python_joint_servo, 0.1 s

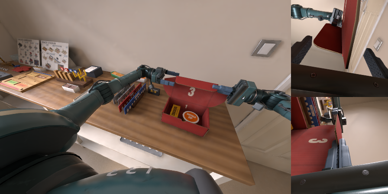R joints 77 34 -84 56 -5 69 -14, 592 -84 214, -1 100 0, -10 -1 99, 2. L joints 68 28 -59 43 -27 79 -91, 613 110 203, 0 -100 0, 100 0 0, 106. Torso joints 399. Base. Head 27 40. Camera 104 38 477, 68 35 -64, 45 -89 0
right.servo_j([1.338, 0.591, -1.465, 0.975, -0.092, 1.202, -0.239])
right.gripper.move(0.002)
left.servo_j([1.185, 0.481, -1.037, 0.758, -0.473, 1.380, -1.592])
left.gripper.move(0.106)
torso.move(0.399)
base.move(0.000, 0.000, 0.000)
head.move(0.468, 0.699)

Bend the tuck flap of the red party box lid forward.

right.servo_j([1.312, 0.575, -1.434, 0.951, -0.127, 1.213, -0.383])
right.gripper.move(0.042)
left.servo_j([1.186, 0.478, -1.038, 0.752, -0.474, 1.384, -1.593])
